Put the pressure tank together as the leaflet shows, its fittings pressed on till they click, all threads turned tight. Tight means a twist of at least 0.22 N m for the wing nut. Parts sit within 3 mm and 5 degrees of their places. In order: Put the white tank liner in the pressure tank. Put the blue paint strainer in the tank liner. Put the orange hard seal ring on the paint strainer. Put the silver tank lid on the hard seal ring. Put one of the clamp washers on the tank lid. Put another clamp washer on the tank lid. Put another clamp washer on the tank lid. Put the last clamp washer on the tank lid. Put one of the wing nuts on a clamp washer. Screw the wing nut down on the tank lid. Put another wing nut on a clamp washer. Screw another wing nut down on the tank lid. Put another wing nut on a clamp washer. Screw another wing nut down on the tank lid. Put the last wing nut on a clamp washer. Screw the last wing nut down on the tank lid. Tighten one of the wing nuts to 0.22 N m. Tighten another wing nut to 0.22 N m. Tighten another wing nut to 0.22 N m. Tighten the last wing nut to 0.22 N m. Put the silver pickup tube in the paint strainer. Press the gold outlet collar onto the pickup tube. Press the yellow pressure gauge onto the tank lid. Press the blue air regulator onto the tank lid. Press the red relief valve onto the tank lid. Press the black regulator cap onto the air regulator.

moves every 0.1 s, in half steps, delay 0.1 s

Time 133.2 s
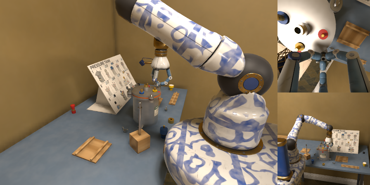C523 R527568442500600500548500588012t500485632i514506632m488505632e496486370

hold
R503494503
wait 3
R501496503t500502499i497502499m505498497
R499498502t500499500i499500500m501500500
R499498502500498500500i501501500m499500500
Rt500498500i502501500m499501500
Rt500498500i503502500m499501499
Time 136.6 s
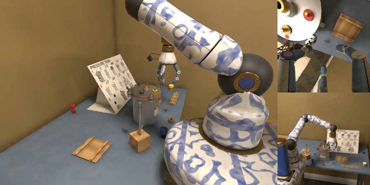C523 R537564451500600500548500588075t500456646i541523647m460523646e502484380

Rt500495500
hold
hold
R497500497t500496501
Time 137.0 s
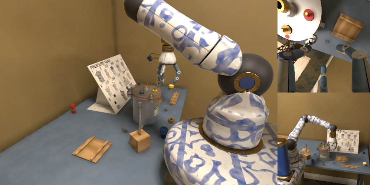C523 R537564451500600500548500588076t500454646i541523647m460523646e501486380

R486500487t500496501
R476500481t500496501
R466500487
R464500502
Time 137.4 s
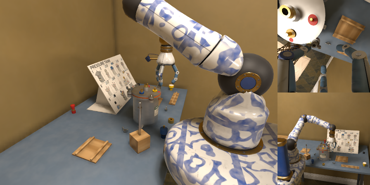C523 R532564448500600500547500588078t500452647i541523647m460523646e500485376

R469500517
R477500527
R494500534t500502499
R510500537
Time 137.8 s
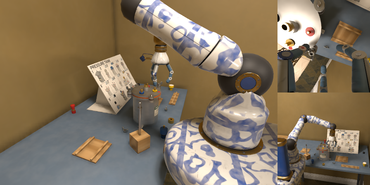C523 R527565453500600499547500588081t500447647i541523647m460523646e500487379

R525500528t500506499
R535498515t500507499e511504520
R538498499t500507500
R535500485t500507500
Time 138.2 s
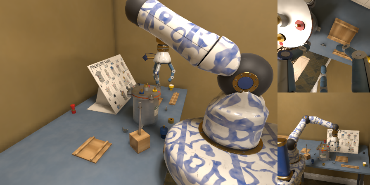C523 R533565456500600500548500588078t500452646i541523647m460523646e502488383

R530500472t500504500
R515500465
R496500465t500498500
R481500468t500496501
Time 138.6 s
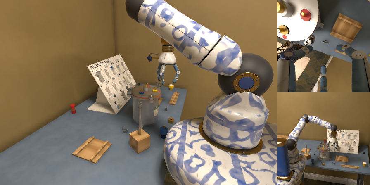C523 R536565450500600500548500588073t500459646i541523647m460523646e502485379

R469500480t500494501e483504475
R463500495t500493501
R466500513
R472500525t500496500
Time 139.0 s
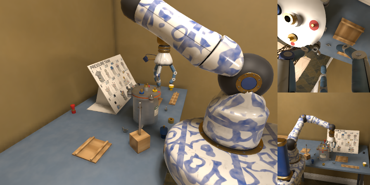C523 R530565449500600500547500588078t500453647i541523647m460523646e499486376

R486502533t500498500
R502500536
R519500530t500503500
R530500522
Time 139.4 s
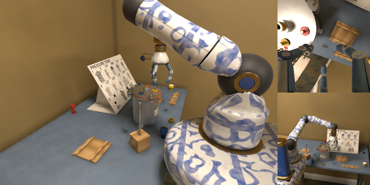C523 R529565455500600499547501588081t500448647i541523647m460523646e501488381

R534500506t500506500
R534500491t500507500e504496502
R533500475e498494490
R522500466e494490480
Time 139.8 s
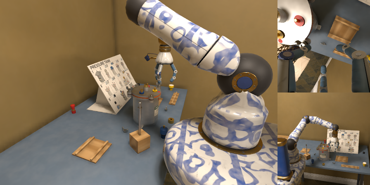C523 R535565456500600500548500588076t500454647i541523647m460523646e503487383

R503500464
R487500466t500497500
R474500475t500496500
R465500489t500494500
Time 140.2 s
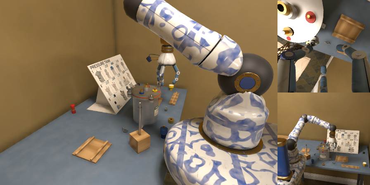C523 R535565449500600500548500588074t500458646i541523647m460523646e501485378

R464502506t500494500
R467502520t500495500
R478500530t500497500
R494500534e504518526
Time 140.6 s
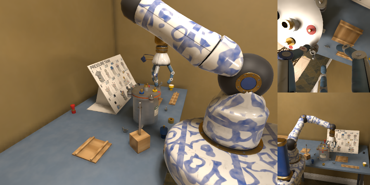C523 R528565451500600499547500588079t500450646i541523647m460523646e500487378

R512500533t500502500
R526500526t500504500
R534500513t500505500
R536500498t500506500
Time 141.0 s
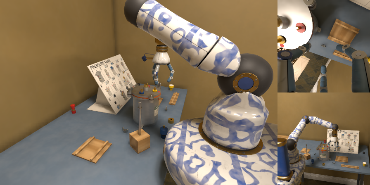C523 R532565457500600499548501588080t500449647i541523647m460523646e502488383

R532500481t500506500
R527500468
R510500463
R496500465e484494471
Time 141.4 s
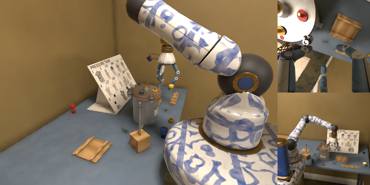C523 R537565453500600500548500588074t500457646i541523647m460523646e503486382

R494494478t500496500
R497484492
R500468500t500495500
R502458501t500495500
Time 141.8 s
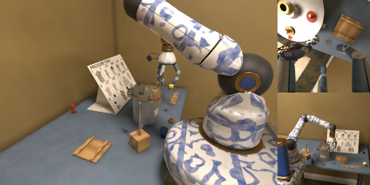C523 R536562449500600500548500588076t500455646i541523647m460523646e501484378

R502468501
Rt500499500
Rt500501500
hold
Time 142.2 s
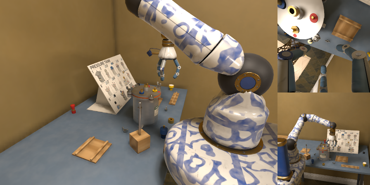C523 R536558449500600500548500588078t500452646i541523647m460523646e502482377

R498496499t500502501i497499500m503499500
R492478494500496500500t500507495i492496493m507496493
R481462483502488501500t500511491i489494488m511494489e496484470
R457472459503472499500t500512488i490494487m511494488
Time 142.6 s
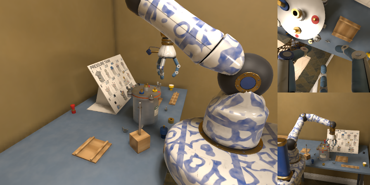C523 R534554448500600500544500590061t500460642i533519641m467519641e502480374

R431492437503456499500t500512491i491495492m509495492
R413508420503446497500t500506499i500500502m501500501e480480395
R408514412503442497500t500495504i500500498m500500498e484486388
R404516410503440497500t500496500i499499498m502499498e492488389
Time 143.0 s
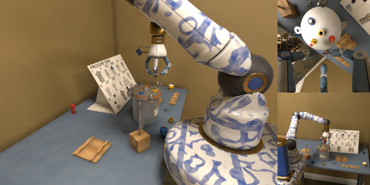C523 R517554432501600504508496600047t500469637i528516636m473516635e498476352

R406520411503438497500t500500496i498499497m502499498e500492395
R409532414503440497500t500505495i497498499m502499499e502500407
R413546418502444496500t500505498m501499500e501508422
R423568427501452498500e495516441
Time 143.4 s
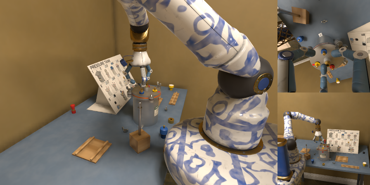C523 R497561414502600507464494593042t500470633i525514633m475515633e498476332

R435588439501460498500t500499500i498499499m502499499e486526461
R454608456501470498500t500503498i495497498m505497498e476538485
R471620472500480500500t500501499i501500500m501500500e467548505
R488620488499490502500i501501501m499501501e464552523
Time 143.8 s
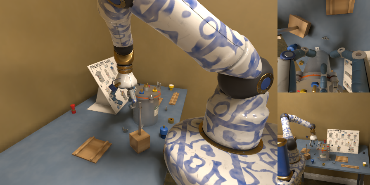C523 R487580404502600508444494583037t500472632i522513632m478513632e495481326

R496608500t500500501e465550530
R500578504
R502548505m499500500
R503522503
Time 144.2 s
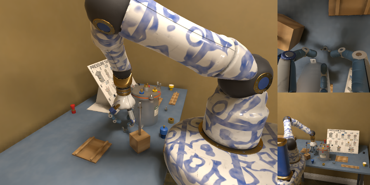C523 R485601404502600508442494581039t500472633i524514633m476514633e487493332

R501508503502500501500
hold
hold
hold
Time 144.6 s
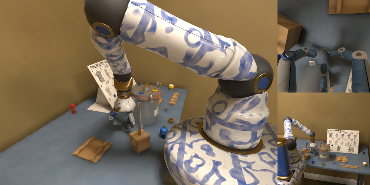C523 R485602404501600509442493581039t500472633i524514633m476514633e487493332

R494506499498522499500
R489516500495540496500
R491532500492534499500e485534520
R498544504489518506500e487528536
